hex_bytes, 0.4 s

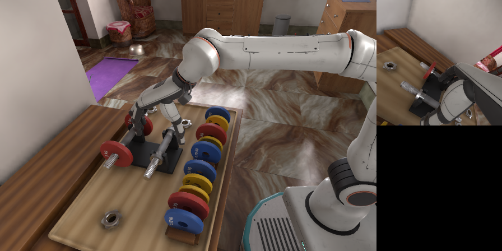R -107 447 493, -2 100 -1, -96 -1 29, 124, tips 31 -6 177, 30 137 178, 6 142 178, -18 143 173, -39 147 146. Base. Camera 596, -3 65 76, 100 4 0

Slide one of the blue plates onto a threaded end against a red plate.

6773B689080080080015F800800800800800800800800800800800800800800800800800800
